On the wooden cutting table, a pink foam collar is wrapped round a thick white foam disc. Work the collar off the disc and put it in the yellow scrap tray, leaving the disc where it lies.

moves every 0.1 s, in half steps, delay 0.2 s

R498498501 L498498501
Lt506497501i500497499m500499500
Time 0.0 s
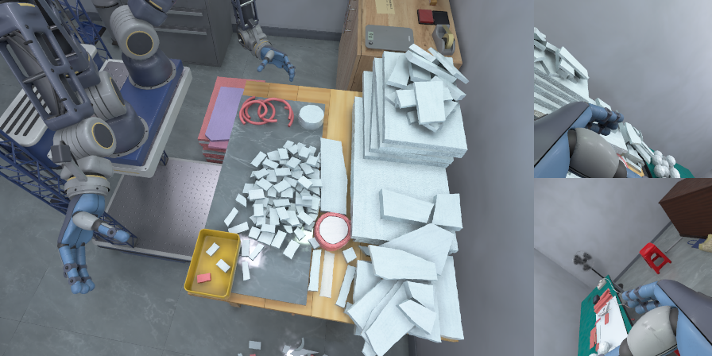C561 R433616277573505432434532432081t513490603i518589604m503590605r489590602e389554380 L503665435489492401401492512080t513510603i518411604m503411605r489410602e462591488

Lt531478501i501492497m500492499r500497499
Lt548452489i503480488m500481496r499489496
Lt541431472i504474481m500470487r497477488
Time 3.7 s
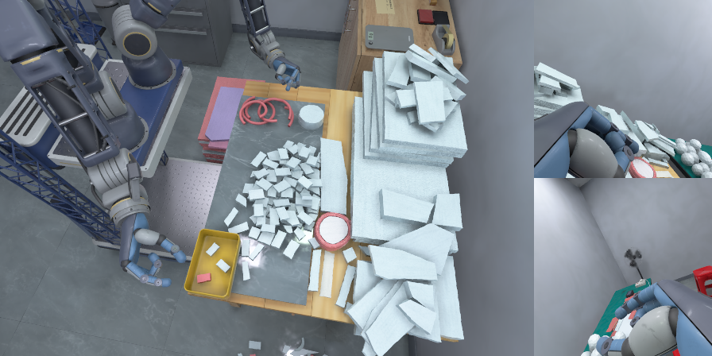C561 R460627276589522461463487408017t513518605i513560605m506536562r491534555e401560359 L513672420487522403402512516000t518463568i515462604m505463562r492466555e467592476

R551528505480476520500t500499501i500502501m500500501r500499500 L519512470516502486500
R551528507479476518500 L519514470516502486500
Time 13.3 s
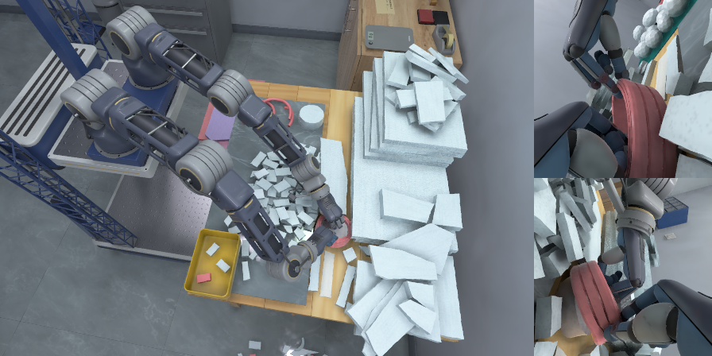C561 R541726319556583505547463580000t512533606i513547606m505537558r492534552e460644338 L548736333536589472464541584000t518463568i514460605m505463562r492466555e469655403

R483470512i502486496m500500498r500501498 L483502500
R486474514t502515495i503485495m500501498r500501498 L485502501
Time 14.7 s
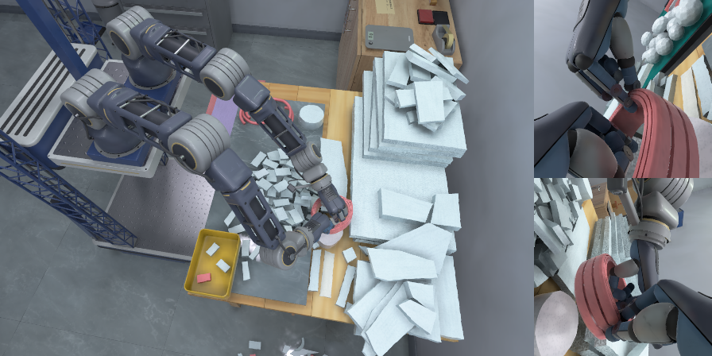C561 R538715323556583505547463580000t510533606i513546606m505538553r491536547e461629341 L547719333536589472464541584000t518463568i515460604m505463562r492466555e469637401

Rt502514496
Rr500499501
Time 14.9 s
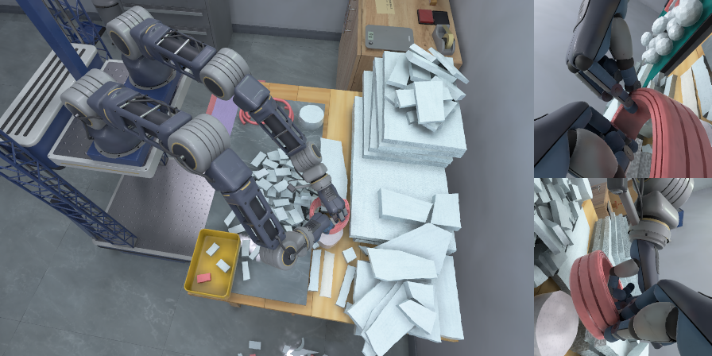C561 R538715323556583505547463580000t511533606i515546606m505538553r491536547e461629341 L547719333536589472464541584000t518463568i515460604m505463562r492466555e469637401

Rm500500501
hold
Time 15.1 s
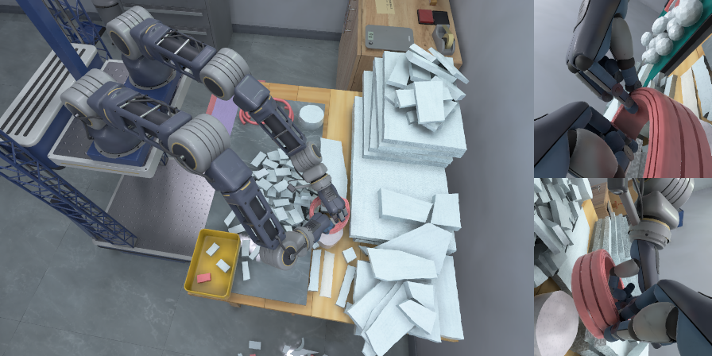C561 R538715323556583505547463580000t511533606i515546606m505537554r491536548e461629341 L547719333536589472464541584000t518463568i515460604m505463562r492466555e469637401

hold
R499494503 L499470504
R499492503 L500440506
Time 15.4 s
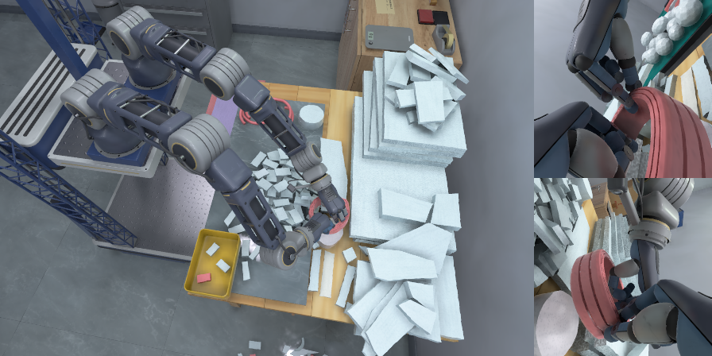C561 R538715323556583505547463580000t511533606i515546606m505537555r491535548e461629341 L547719333536589472464541584000t518463568i515460604m505463562r492466555e469637401

R498486501 L500414511
R496482501 L499410522e500422523
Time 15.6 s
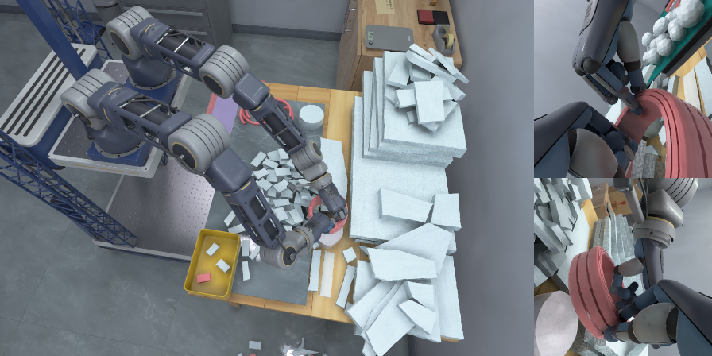C561 R538714324556583505547463580000t511533606i515546606m505537555r491535548e461628341 L548713333536589472464541584000t518463568i515460604m505463562r492466555e468632401

R491468499 L502422546500498500500e498422530
R482458496502500499500 L502444571500494500500e499432532
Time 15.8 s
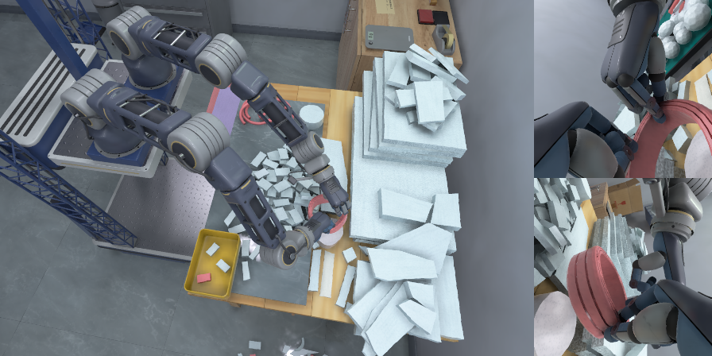C561 R538712324556583505547463580000t511533606i515545606m505537555r491535548e460627341 L548704335536589472464541584000t518463568i515460604m505463562r492466555e468623403

R462456488503502501500 L500460583500492500500e497440533
R442460481503502501500 L500466587500492500500e497446533
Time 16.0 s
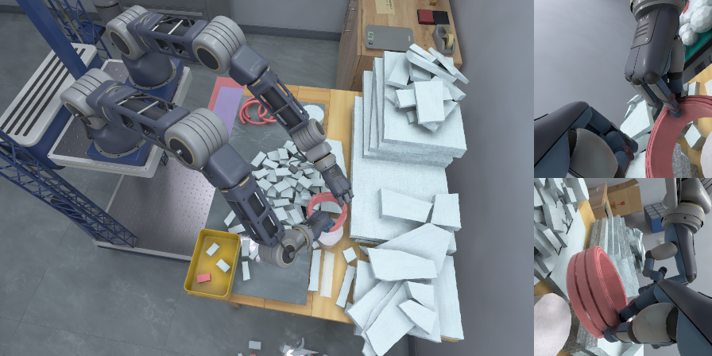C561 R536708323556583506547463580000t511533606i515546606m505537555r491535548e459623341 L548698342536589472462541583000t518463568i515460604m505463562r492466555e467615407

R420468474504502501500 L496474589500494500500
R404478469507502502500 L496480589500494500500
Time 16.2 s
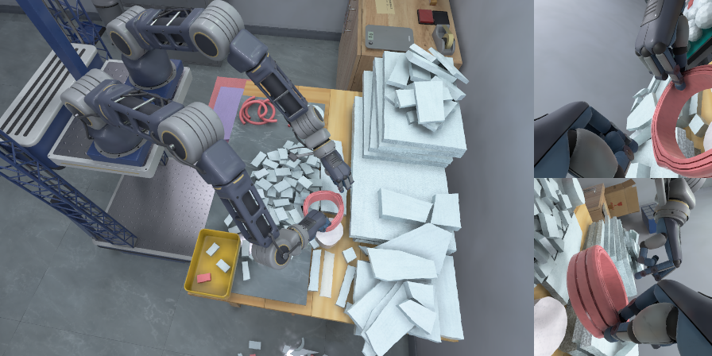C561 R531704321555583506548462579000t511533606i515546606m505537555r491535548e457617340 L548694351537589473460541582000t518463568i515460604m505463562r492466555e467609410

R396486465505502502500 L493486579501494502500
R395492463504502501500 L492490567501494502500
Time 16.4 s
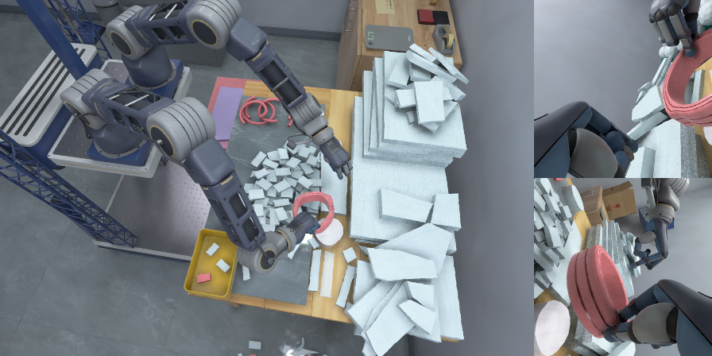C561 R520702318555583507549461578000t511533606i515546606m505537555r491535548e453613338 L548692361538589474458541581000t518463568i515460604m505463562r492466555e467604413

R395496463504502501500 L493494551500496500500
R393500464505502502500 L495496538
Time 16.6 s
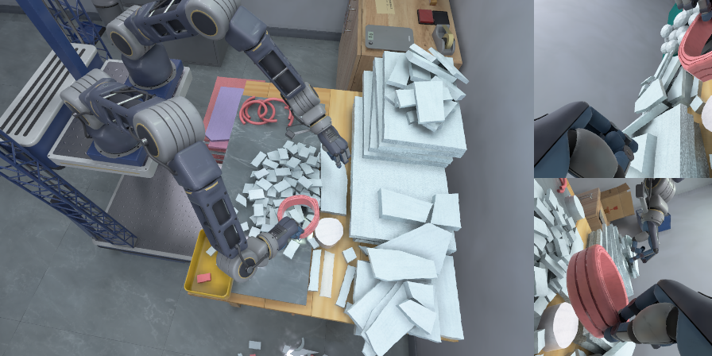C561 R509701314555583508550460577000t511533606i515546606m505537555r491535548e449609334 L548691368538589475456541580000t518463568i515460604m505463562r492466555e466601416

R393500464505502502500 L497498520500498500500
R395500463505502502500
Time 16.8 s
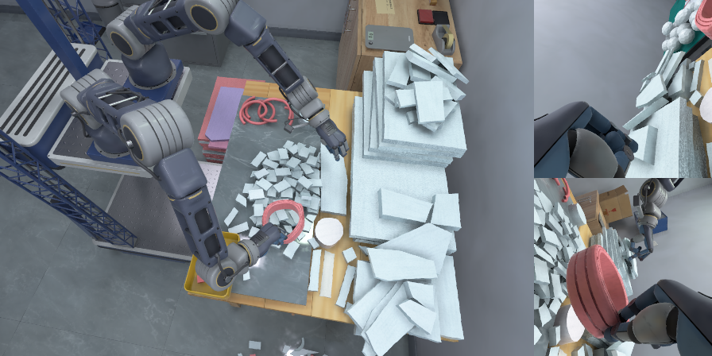C561 R498701310554583509551459575000t511533606i515545606m505537555r491535548e445608331 L547691373538589475455541579000t518463568i515460604m505463562r492466555e466600418

R395502463505502502500
R396506465505502502500 L498498501
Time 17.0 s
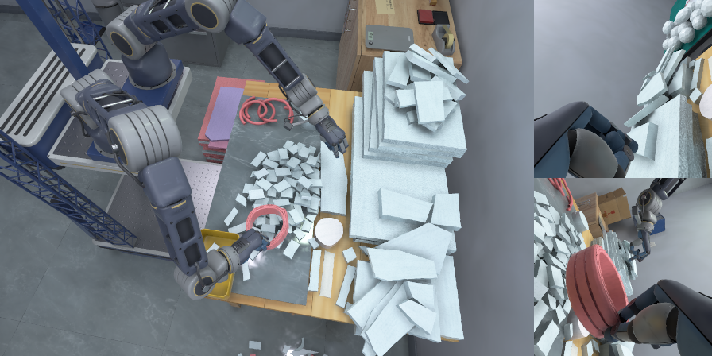C561 R487701306554584510552458574000t511533606i515546606m505537555r491535548e441607327 L547691373538589476455541579000t518463568i515460604m505463562r492466555e466600418

R394506466505504502500
R396506465504502501500
